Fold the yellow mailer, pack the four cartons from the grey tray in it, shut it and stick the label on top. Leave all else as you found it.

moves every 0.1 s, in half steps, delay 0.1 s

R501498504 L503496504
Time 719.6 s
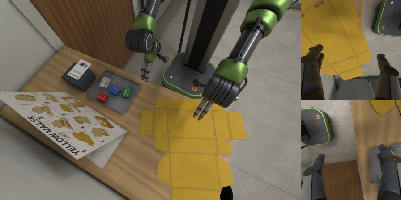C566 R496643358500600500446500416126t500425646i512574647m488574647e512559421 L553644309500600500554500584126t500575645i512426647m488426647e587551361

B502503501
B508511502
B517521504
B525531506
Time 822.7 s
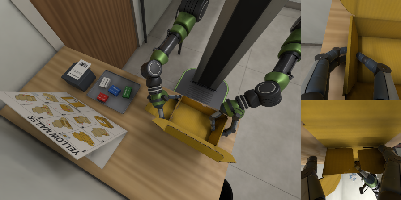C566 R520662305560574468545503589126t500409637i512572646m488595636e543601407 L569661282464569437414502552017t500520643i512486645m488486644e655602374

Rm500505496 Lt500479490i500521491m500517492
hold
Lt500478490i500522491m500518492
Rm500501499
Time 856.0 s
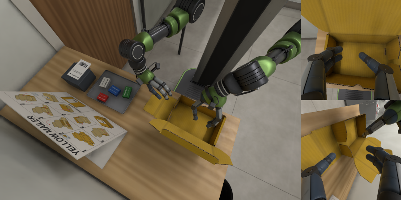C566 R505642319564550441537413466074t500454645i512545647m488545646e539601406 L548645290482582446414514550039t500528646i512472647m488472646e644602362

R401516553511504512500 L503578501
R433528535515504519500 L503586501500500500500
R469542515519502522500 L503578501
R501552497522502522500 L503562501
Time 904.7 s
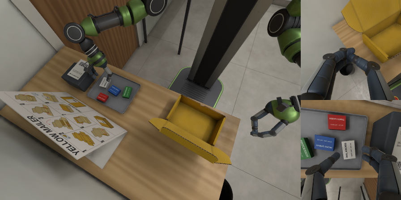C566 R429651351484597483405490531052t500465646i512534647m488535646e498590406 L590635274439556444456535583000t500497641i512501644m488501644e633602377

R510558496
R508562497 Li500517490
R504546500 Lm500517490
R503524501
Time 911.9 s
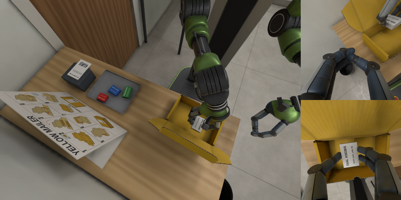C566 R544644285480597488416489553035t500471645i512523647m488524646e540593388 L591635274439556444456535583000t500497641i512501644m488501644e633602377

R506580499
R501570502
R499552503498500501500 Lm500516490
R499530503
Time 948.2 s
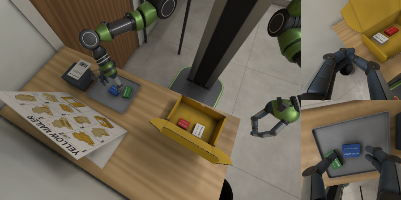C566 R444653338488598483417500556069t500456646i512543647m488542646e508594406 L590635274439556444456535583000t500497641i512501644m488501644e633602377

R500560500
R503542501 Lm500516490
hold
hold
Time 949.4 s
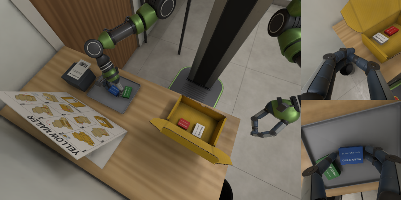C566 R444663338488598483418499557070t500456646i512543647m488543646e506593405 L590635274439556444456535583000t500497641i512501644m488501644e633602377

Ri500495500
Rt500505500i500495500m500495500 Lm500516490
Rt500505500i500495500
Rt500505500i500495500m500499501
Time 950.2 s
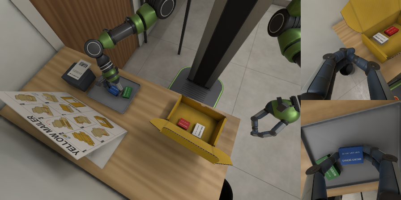C566 R444663338488598483418499557057t500465646i512535647m488543646e506593405 L590635274439556444456535583000t500497641i512501644m488501644e633602377

Rt500511497i500490498m500489499
Rt500511498i500489498m500490499
Ri500486498 Lm500517490
Rt500510498m500494500
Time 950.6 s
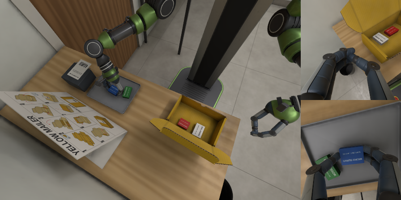C566 R444663338488598483418499557051t500468645i512536647m488537646e506593405 L590635274439556444456535583000t500497641i512501644m488501644e633602377

R502500503
R502492503 Lm500516490
R501478502
R503458501
R503442501 Lm500517490
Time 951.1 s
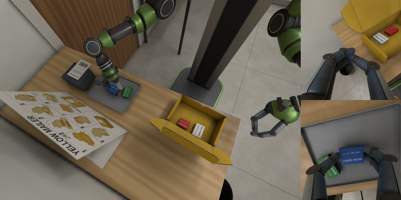C566 R444661338488598483418500557051t500468645i512535647m488536646e507594406 L590635274439556444456535583000t500497641i512501644m488501644e633602377

R503428501
R501432502
R501456502 Lm500516490
hold
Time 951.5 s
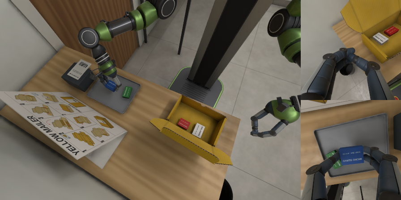C566 R444649338488598482418500557051t500468645i512535647m488536646e508594406 L590635274439556444456535583000t500497641i512501644m488501644e633602377

hold
Lm500517490
hold
hold
Lm500516490
hold
hold
Lm500517490
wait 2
Lm500516490
hold
R518488496
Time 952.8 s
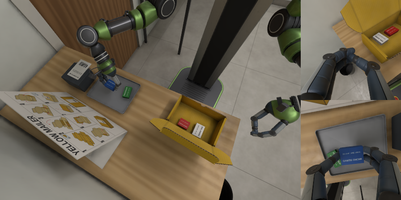C566 R444648338488598483418500557051t500468645i512535647m488536646e507594406 L590635274439556444456535583000t500497641i512501644m488501644e633602377

R552466481 Lm500517490
R585450470
R607448464
R615458461 Lm500516490
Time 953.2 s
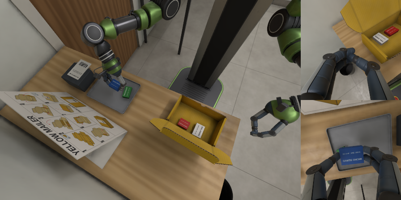C566 R453643334488598483418500557051t500468645i512535647m488536646e512596407 L590635274439556444456535583000t500497641i512501644m488501644e633602377

R618472459500498500500
R619482456
R622490457 Lm500517490
R622492457499498498500
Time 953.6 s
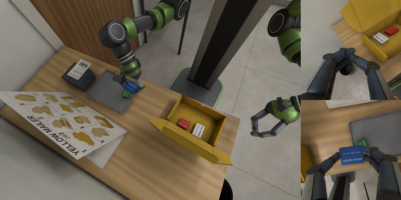C566 R475638326488598483417499556051t500468645i512535647m488536646e522599409 L590635274439556444456535583000t500497641i512501644m488501644e633602377

R622494457
R620494458 Lm500516490
R622496457
R622498457499498498500
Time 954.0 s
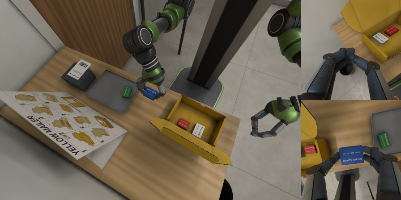C566 R497637318488598483417499555051t500468645i512535647m488536646e529600411 L590635274439556444456535583000t500497641i512501644m488501644e633602377

R622500457 Lm500517490
R620502458
R620504458
R620506458499498498500 Lm500516490
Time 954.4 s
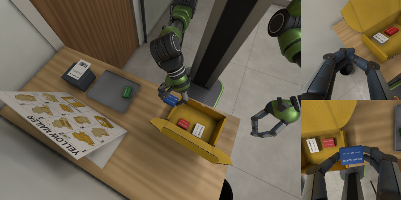C566 R518637310488598483416499555051t500468645i512535647m488536646e534601410 L590635274439556444456535583000t500497641i512501644m488501644e633602377

R620508458
R620512458
R618518459497498499500 Lm500517490
R605534465
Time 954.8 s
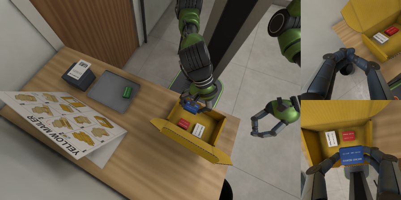C566 R540639302489598483416500554051t500468645i512535647m488536646e538600406 L590635274439556444456535583000t500497641i512501644m488501644e633602377

R576560474
R545580486 Lm500516490
R522586493
R509580499
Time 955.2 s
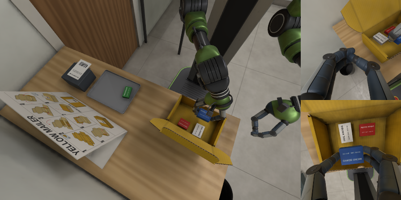C566 R554650297489598483416500554051t500468645i512535647m488536646e541599402 L591635274439556444456535583000t500497641i512501644m488501644e633602377

R501570502 Lm500517490
R499554503
R499530503500500500500
Lm500516490
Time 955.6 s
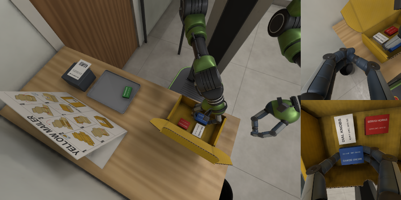C566 R554662296489598482416500554051t500468645i512535647m488536646e541599402 L590635274439556444456535583000t500497641i512501644m488501644e633602377

R499500503
hold
Rt500509499i500486497m500495499 Lm500517490
hold
hold
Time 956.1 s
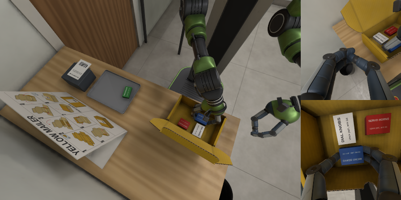C566 R554663296489598483416500554051t500467645i512535647m488536646e541599401 L590635274439556444456535583000t500497641i512501644m488501644e633602377

Lm500516490
Rt500508499i500491499m500497500
Rt500503500i500497500m500499500
Rt500499500i500501500m500501500 Lm500517490
Rt500498500i500502500m500502500
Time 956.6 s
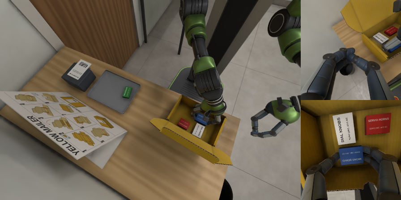C566 R554663296489598483416500554052t500466646i512535647m488536646e541599401 L590635274439556444456535583000t500497641i512501644m488501644e633602377

Rt500497500i500503500m500504500
Ri500503500 Lm500516490
Rm500504500
Ri500501500
Lm500517490
Rm500502501
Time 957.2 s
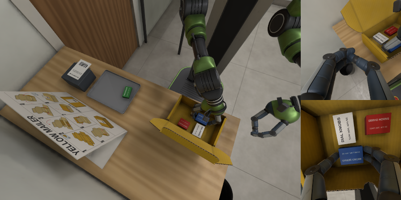C566 R554663296489598483416500554059t500463646i512538647m488540646e541599401 L591635274439556444456535583000t500497641i512501644m488501644e633602377

hold
Lm500516490
Rm500502500
hold
Lm500517490
Rm500502500
hold
Lm500516490
hold
hold
Lm500517490
hold
hold
Lm500516490
Rm500501500
hold
Lm500517490
hold
hold
Lm500516490
hold
hold
Lm500517490
hold
hold
Lm500516490
Rm500501500
Rm500501500
Rm500501500 Lm500517490
Rm500500501
Rm500499500
Rm500499500 Lm500516490
hold
hold
Lm500517490
hold
hold
Lm500516490
hold
hold
Lm500517490
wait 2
R499464503 Lm500516490
R499426503
R490396506500498500500t500498500m500499500
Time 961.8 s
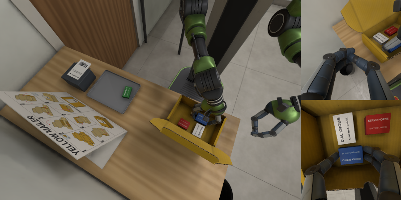C566 R554662296489598483416500554059t500463646i512538647m488540646e541599402 L590635274439556444456535583000t500497641i512501644m488501644e633602377

R477392512m500498501 Lm500517490
R446410520500494500500
R418434528501492502500
R395460533501490502500 Lm500516490
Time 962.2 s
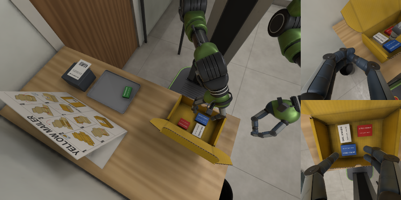C566 R550644298489598482415500552060t500461646i512538647m488539647e540599403 L591635274439556444456535583000t500497641i512501644m488501644e633602377

R385474535501490502500
R381484532501488502500
R381488532502488503500 Lm500517490
R380490531502488503500
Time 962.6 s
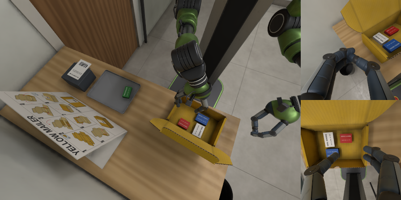C566 R530638304490598481411499546060t500461646i512538647m488538647e536600406 L590635274439556444456535583000t500497641i512501644m488501644e633602377

R379494533502490503500
R379496533501490502500 Lm500516490
R380498535501490502500
R381500532501488502500
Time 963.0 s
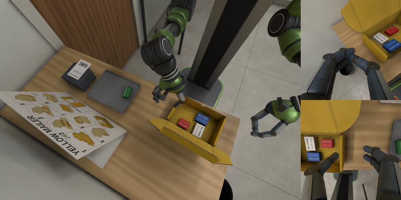C566 R508637309490598481408498540060t500461646i512538647m488538647e530599405 L590635274439556444456535583000t500497641i512501644m488501644e633602377

R381502532502488503500 Lm500517490
R382504534502488503500
R384506537502490503500
R390510543501490502500 Lm500516490
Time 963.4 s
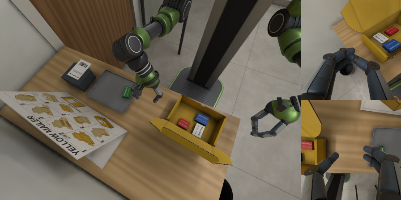C566 R487637315490598481406497533060t500461646i512538647m488538647e523597402 L590635274439556444456535583000t500497641i512501644m488501644e633602377

R400518551501490502500
R420530560501490502500
R440546566502492503500 Lm500517490
R458558569500494504500
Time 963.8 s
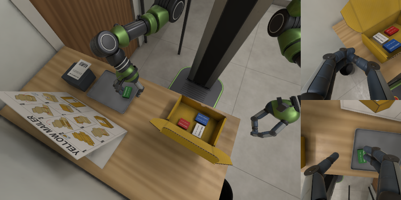C566 R468641323491598481404496527060t500461646i512538647m488538647e515595402 L590635274439556444456535583000t500497641i512501644m488501644e633602377

R472560567501494502500
R485542547 Lm500516490
R493520523
hold
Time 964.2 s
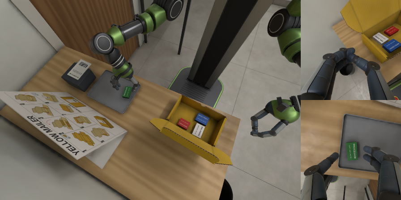C566 R462651335491598481403496523060t500461646i512538647m488538647e515597406 L590635274439556444456535583000t500497641i512501644m488501644e633602377

Lm500517490
hold
hold
Lm500516490
hold
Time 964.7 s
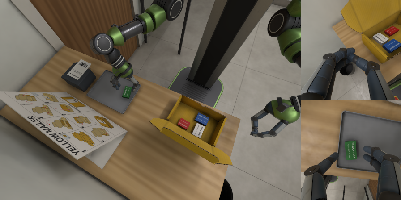C566 R462651335491598481403495523060t500461646i512538647m488538647e515597407 L590635274439556444456535583000t500497641i512501644m488501644e633602377

hold
Lm500517490
hold
hold
Lm500516490
hold
hold
Lm500517490
hold
hold
Lm500516490
hold
hold
Lm500517490
hold
hold
Lm500516490
hold
hold
Lm500517490
hold
hold
Lm500516490
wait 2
R499524503t500505500i500495500m500495500 Lm500517490
R499548506
R499562506i500495500m500495500
R499556503t500503500i500498500 Lm500516490
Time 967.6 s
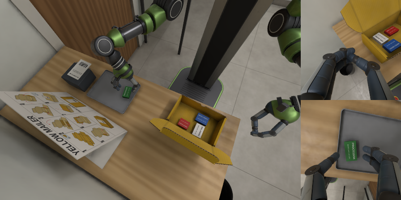C566 R461655335491598481403495523054t500464646i512535647m488535647e515597406 L590635274439556444456535583000t500497641i512501644m488501644e633602377

R501536502t500507499i500495499m500495499
R501516502t500501500i500499500m500499500
Ri500499500 Lm500517490
Rt500497500m500501500
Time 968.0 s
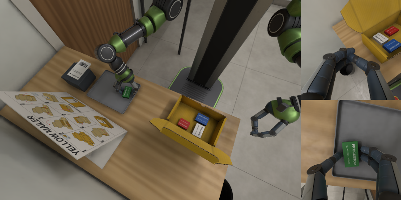C566 R461663335491598481403495523045t500469645i512531646m488531646e514596406 L590635274439556444456535583000t500497641i512501644m488501644e633602377

hold
Rt500497500 Lm500516490
Rt500497500
Rt500497501
Rt500497501 Lm500517490
Rt500504501i500495500m500495500
hold
Rt500505500i500495500m500495500 Lm500516490
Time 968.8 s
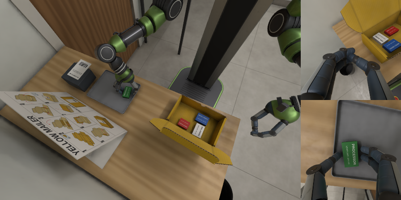C566 R461663336491598481403495523047t500468645i512531647m488531647e514596406 L590635274439556444456535583000t500497641i512501644m488501644e633602377

Rt500506500i500495500m500495500
Rt500506500i500495500m500495500
Rt500505500i500495500m500495500 Lm500517490
Rt500505500i500495500m500495500
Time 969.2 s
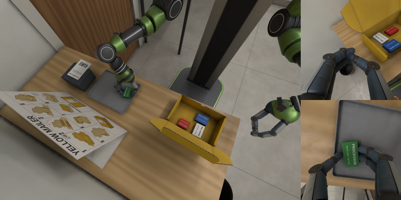C566 R462663335491598481403496523035t500473646i512525647m488525647e514596406 L590635274439556444456535583000t500497641i512501644m488501644e633602377

R499502503499500503500t500503499i500499500m500499500
Rt500507498i500496499m500496499 Lm500516490
Rt500511496i500493497m500493497
Rt500512496i500492497m500492497
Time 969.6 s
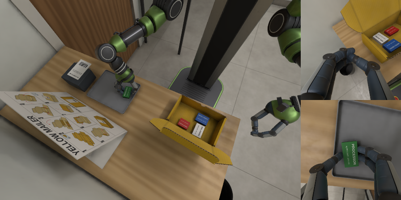C566 R461663336490598481403495523032t500474645i512524647m488524647e514596406 L590635274439556444456535583000t500497641i512501644m488501644e633602377

Ri500492498m500492498 Lm500517490
Ri500491498
hold
R501496502m500491498 Lm500516490
R501488502
R501474502t500508498i500492498m500492498
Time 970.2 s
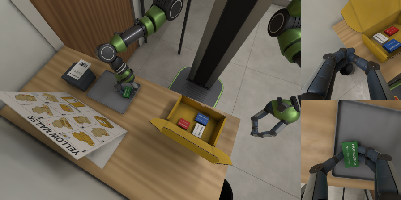C566 R461663336490598481403495523031t500475645i512523646m488523646e515597406 L590635274439556444456535583000t500497641i512501644m488501644e633602377

R501456502t500507499i500494499m500494499 Lm500517490
R501440502
R501428502
R501436502 Lm500516490
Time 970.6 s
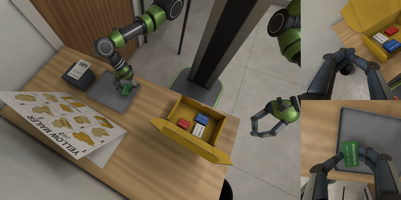C566 R461655336490598481403495523031t500475645i512524647m488524647e515597407 L590635274439556444456535583000t500497641i512501644m488501644e633602377

R501460502
Ri500493498
Lm500517490
hold
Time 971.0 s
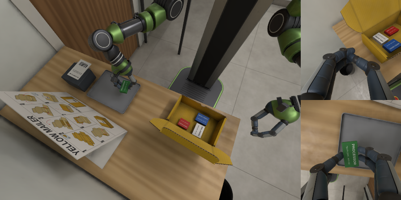C566 R461648336490598481403495523031t500475645i512524647m488524647e515597407 L590635274439556444456535583000t500497641i512501644m488501644e633602377

hold
Lm500516490
hold
hold
Lm500517490
hold
hold
Lm500516490
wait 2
R518474468500504500500 Lm500517490
R535452435500508500500
R558442416500510500500
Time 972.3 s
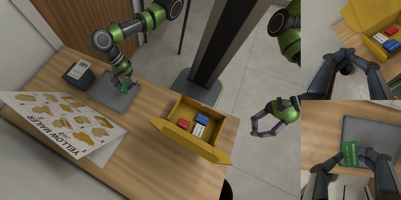C566 R463646333490598481403495524031t500475645i512523647m488524647e515597406 L590635274439556444456535583000t500497641i512501644m488501644e633602377

R576452422500512500500 Lm500516490
R595466433500512500500
R608478446499514498500
R615486458499514498500 Lm500517490
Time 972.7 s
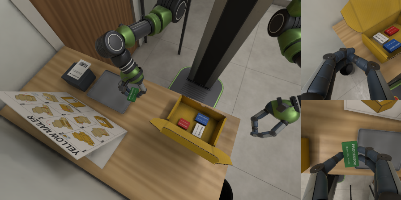C566 R476638319488598482405494531031t500475645i512523647m488524647e518596401 L590635274439556444456535583000t500497641i512501644m488501644e633602377

R620490465497514499500
R620496469498512501500m500493498
R621498471498512501500 Lm500516490
R622500476499512498500t500507498
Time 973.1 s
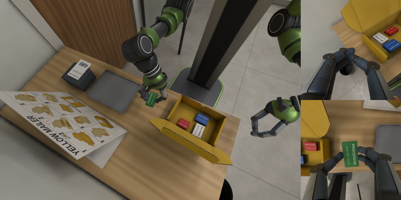C566 R498637312486598483408494539031t500475645i512523647m488523647e527598403 L590635274439556444456535583000t500497641i512501644m488501644e633602377

R623504482499514498500
R624508486499514498500 Lm500517490
R623512489499512498500
R620520488499512498500
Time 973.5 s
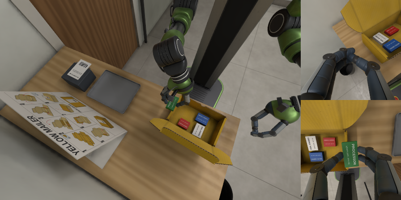C566 R520638308485598485412494547031t500475645i512523647m488523647e534600406 L590635274439556444456535583000t500497641i512501644m488501644e633602377

R613530488499512498500 Lm500516490
R584556490t500509498i500493498
R550576492i500492498m500492498
R521586496497502499500t500511497i500491497m500491497 Lm500517490
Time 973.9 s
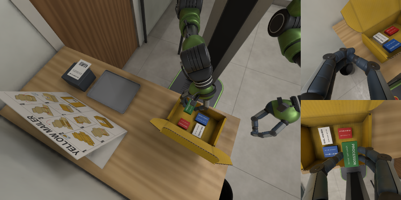C566 R538645306485598486415494553031t500475645i512523647m488523647e538600408 L591635274439556444456535583000t500497641i512501644m488501644e633602377

R507582500
R501570502
R499558503500500500500 Lm500516490
R501536502
